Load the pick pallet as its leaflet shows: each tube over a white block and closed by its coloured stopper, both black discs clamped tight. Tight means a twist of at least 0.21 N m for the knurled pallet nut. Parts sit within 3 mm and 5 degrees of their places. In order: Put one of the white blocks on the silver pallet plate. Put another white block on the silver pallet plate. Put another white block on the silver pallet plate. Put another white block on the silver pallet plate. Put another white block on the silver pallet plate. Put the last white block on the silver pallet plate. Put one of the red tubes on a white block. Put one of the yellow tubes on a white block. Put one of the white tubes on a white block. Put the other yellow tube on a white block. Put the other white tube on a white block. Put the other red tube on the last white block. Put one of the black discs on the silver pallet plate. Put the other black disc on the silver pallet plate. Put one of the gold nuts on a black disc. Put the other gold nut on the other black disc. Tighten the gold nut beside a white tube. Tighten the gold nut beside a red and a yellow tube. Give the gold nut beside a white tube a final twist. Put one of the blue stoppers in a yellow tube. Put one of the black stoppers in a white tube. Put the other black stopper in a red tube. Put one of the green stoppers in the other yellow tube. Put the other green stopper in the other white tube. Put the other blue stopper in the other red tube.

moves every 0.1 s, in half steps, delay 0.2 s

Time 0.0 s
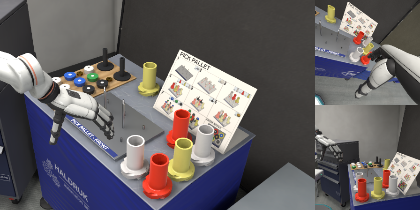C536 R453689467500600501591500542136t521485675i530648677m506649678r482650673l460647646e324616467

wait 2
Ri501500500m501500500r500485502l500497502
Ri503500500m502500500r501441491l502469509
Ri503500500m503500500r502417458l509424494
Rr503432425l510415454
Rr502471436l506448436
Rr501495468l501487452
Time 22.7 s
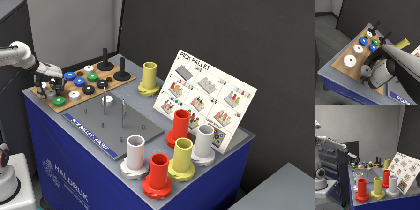C536 R388753610499600499571501570043t520533676i534597678m509597677r486557591l470556582e362655485

R501484497i497481495r500500496l501501497
R502468499r499501496l500501497
R505444496r499501496l500501497
R514428491
R532424477t505533491r500501496l500501497
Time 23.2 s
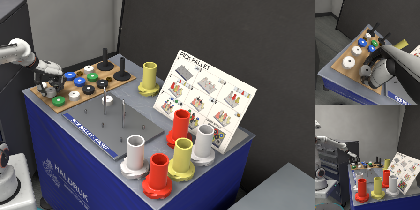C536 R389746610499600500571501570043t520534676i535598678m509597677r486558584l470558576e362656483

R551430466500498500500
R567454456
R579478449r500502499l500501499
R584498445500498500500
R584506445
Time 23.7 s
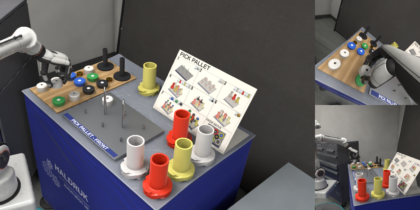C536 R404732601499600500570501571043t521534676i535598678m509597677r486559580l469559573e358657474

R584510445r499501499
R582512446499500498500
R581514447
R574520451
R554532463499500498500
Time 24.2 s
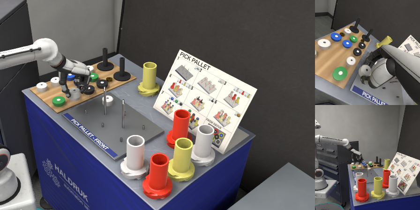C536 R424734588498600501569501573043t521534676i535598678m509597677r485561579l469560572e351658473

R530542478
R515538488
R505528496
R501512497i497479494m500492497
R499504498
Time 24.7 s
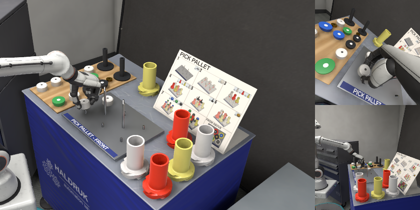C536 R435744581498600501569500573040t521535676i535598679m509592676r485561579l469560572e350657477

hold
hold
R501500497503500501500
R506502493506500504500
R509502490507500508500
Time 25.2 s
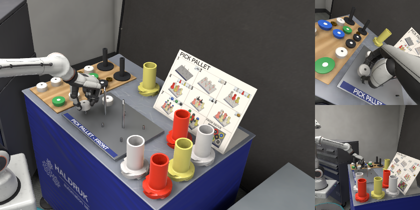C536 R435744581499600501569500573040t520535676i535598678m509592676r485561579l469560572e350657477

R509504490507500508500
R506506493
R501508497t506533491i496479494
R499508498
R499508498
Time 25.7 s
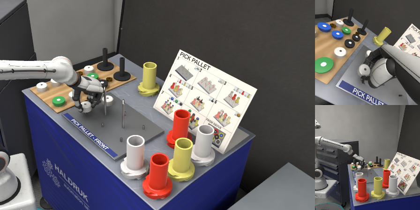C536 R437746580494600506569500573040t520535676i535598678m509592676r485561579l469560572e349657478

R500508500
R500510500
R499510498
R500510500i496478494m500493498
R500508500
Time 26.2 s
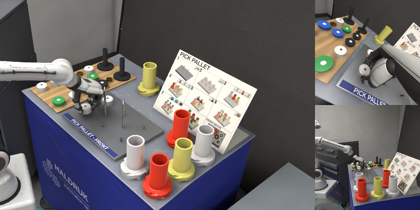C536 R436749580494600506569500573040t521535677i535599679m509593676r485561579l469560572e350657479

R500508500
R500510500
R500510500
hold
hold
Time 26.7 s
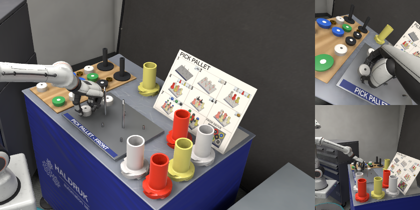C536 R436751580494600506569500573040t521535677i534598679m509592676r485561579l469560572e350657479

Rt504523494i498484496m500496499
R500502500t501507499i499495499m500499500
R500500500t500499500i500501500m500501500
R499496498t500499500i500501500m500501500
R499482498t500499500i500502500m500502500
R500462500500498500500t500499500i500502500m500503500
R496440506500488500500t501495499i499506499m500508500r500499502l500499502
R489426517499478498500t501490500i499509500m500513501r500499505l501497504
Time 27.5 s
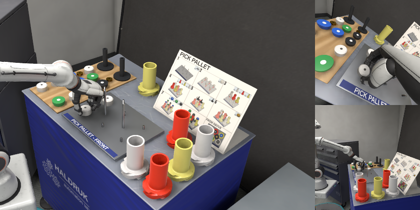C536 R436749580494600506569500573045t521532677i534601679m509595676r485561579l469560572e350657479

R476436534499468496500i500508500m500512501r500499505l501497508
R467458549499464498500m500508501r500498509l501499504
R463480556499462498500t500499500l500500502
R462492559499460498500r500501505l500500502
R462498559499462498500r500500503
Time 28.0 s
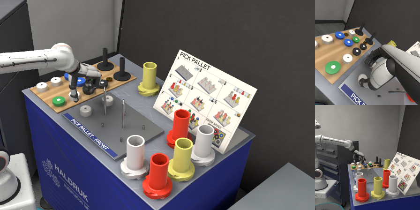C536 R431734588496600504548499588067t521522677i534611678m509610678r486558588l469557579e351657479

R461500557502462499500l501500502
R461506557502462499500r500499502l501500502
R463514554501464497500l501500502
R469528543499470498500l500500502
R479540529500476500500l500499502
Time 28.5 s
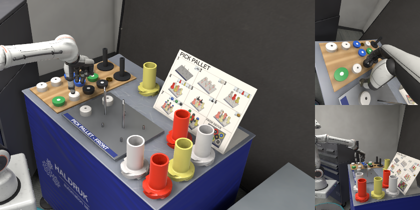C536 R420734604499600501513500599067t521522677i534611678m509610678r486557593l469557582e360655487

R488540515503482501500
R496532506503488501500l501499501
R500518500
hold
hold
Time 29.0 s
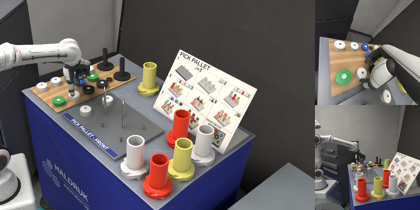C536 R416743611500600500495500600067t521522677i534611678m509610678r486557594l470555584e365655495

hold
R499510496t500505500i500494500m500495500
R499522496
R499532496t500505500i500494499m500495500
R501532497502498499500t500504500i500493499m500496500
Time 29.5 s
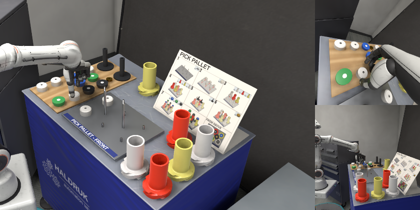C536 R416745610499600500495500600062t521525677i534608678m509608678r486557594l470555584e365655495

R499526498t500504500i500494500m500496500
R499516498t500504500m500496500
R499506498t500504500i500496500m500496500
Rt500504500i500495500m500496500
Rt500499500i500499500m500496500
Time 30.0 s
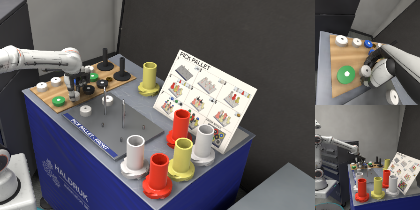C536 R416752610499600501494499600048t522531677i534599678m509601678r486557594l470555584e367656497

Rt500502500i499499500m501500500
R501500497t501515497i499494498m500495498r500500498l500500498
Rt502528493i498488497m500490496r500500496l501500496
Rt503535490i498483496m499485495r500500496l501501496
R499498498i498483496r500500496l501501496
Ri498482496m499484495r500500496l501501496
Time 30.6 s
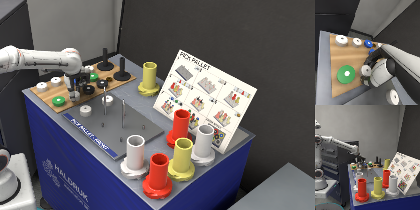C536 R416752610499600501494499600043t522534676i534597678m509598677r486557590l470556581e367656497

Ri498482495r500501496
R499490498r500501496l500501497
R499476498m500485495r500501496l500501497
R503452497500502500500
R506432493500506500500t502534490r499501497l500501497
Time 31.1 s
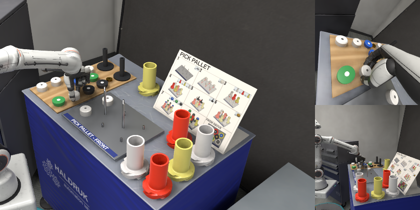C536 R416751610499600501494499600042t522534676i534597678m508597677r486558585l470557576e366656497

R514414491500510500500
R525406487498514501500r499502498l500501498
R540408481498518501500
R552416474500520500500
R565424468500522500500r500502499
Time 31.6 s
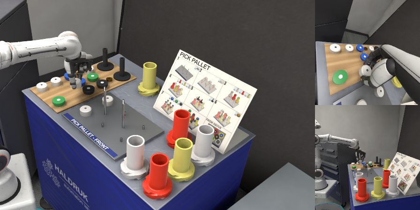C536 R420730608499600501503499600042t522534676i535597678m509598677r485559581l469559572e363655492

R572438465498524501500
R580452462498524501500
R587460459500524500500
R589464459499526498500
R588466457497526499500
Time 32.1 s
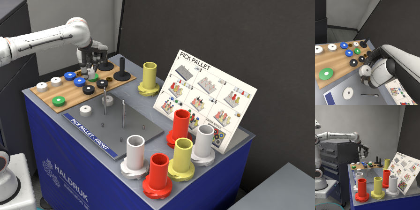C536 R442712598498600502527498596042t522534676i535597678m509598677r486561580l469559572e364655492

R590476456497526499500
R592488455499526498500
R590510456499524498500
R582536461499524498500
R565562469499522498500
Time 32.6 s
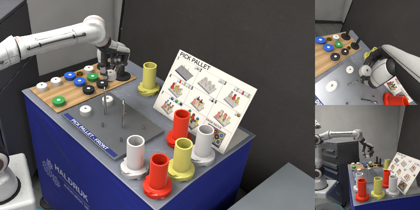C536 R465707588499600502548499588042t522534676i535597678m509598677r486561580l469559572e369656496

R547584476499522498500
R527592486499518498500
R512596493499516496500
R503588497499512496500
R497574499499508498500
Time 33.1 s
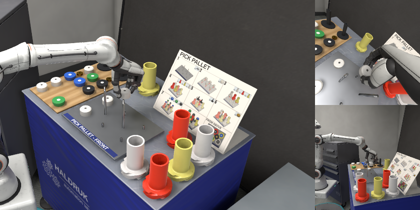C536 R479727581498600502564500577042t522534676i535597678m509598677r486561580l469559572e374656498

R497556499
R498540501
R497522499
hold
R499500498
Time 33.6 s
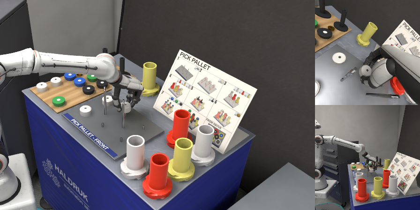C536 R479744581499600501568500573042t522534676i535597678m509598677r486561580l469559572e375657499

hold
hold
R497498499
R497502497
R499506496
R499508498
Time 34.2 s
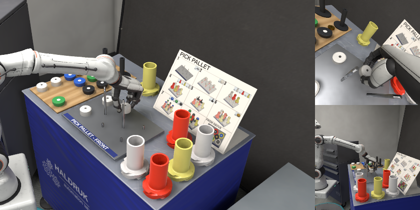C536 R479744581499600501568500573042t522534676i535597678m509598677r486561580l469559572e375657499

R499508498
R499508498
R499508498
R499510498
R499510498
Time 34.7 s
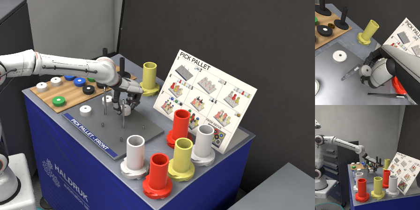C536 R479747581499600501568500573042t522534676i535597678m509598677r486561580l469559572e376657499

R499508498
R499508498
R499508498
R499510498
R499510498
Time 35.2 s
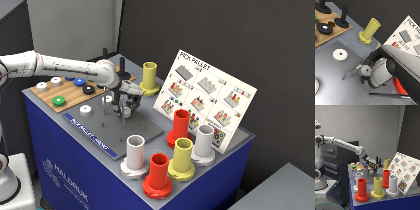C536 R479750581499600501568500573042t522534676i535597678m509598677r486561580l469559572e377657500

R499506498
hold
R497504499500500500500
hold
hold
Rt501517497i498491498m500492498
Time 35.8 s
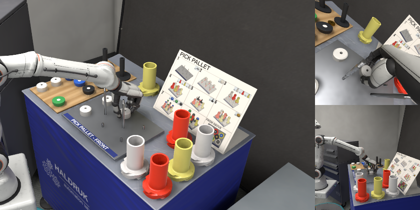C536 R479751581500600501568499573042t522533676i535596678m509597677r486561580l469559572e377657500

R499502498t500499500i500499500m500499500
R499500498i500501500m500501500
R499498498t500499500i500502500m500502500
R497484499t500499500i500502500m500502500
R497464499t500498500i500503500m500503500
R499438498t500493500i500509500m500508500r500497504l501498505
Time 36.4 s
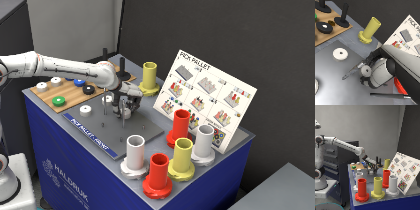C536 R479751581499600501568500573047t522530677i534599678m509599678r486561580l469559572e377657500

R498420501500498500500t500492500i500511500m500510500r500498504l500498504
R493406509500496500500i499508500r500497509l501498508
R488402519500492500500
R478406534500490500500r500500505l501500503
R469418548498490501500r500500503l500500502
